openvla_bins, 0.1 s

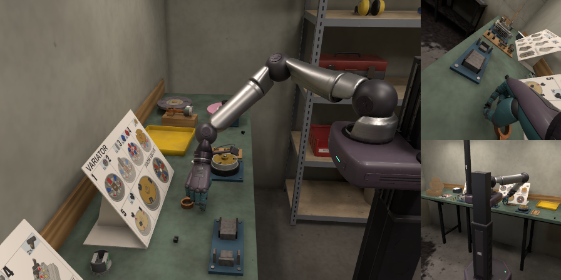R -23 216 1109, 0 90 44, -21 43 -88, 4, tips 15 34 124, 16 61 125, 6 44 70, -10 40 62, -21 40 56. Base. Camera 709, 0 -90 -44

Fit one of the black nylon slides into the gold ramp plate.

128 115 121 127 127 125 0 128 128 128 128 128 128 128 128 127 128 128 127 128 128 127 128 128 128
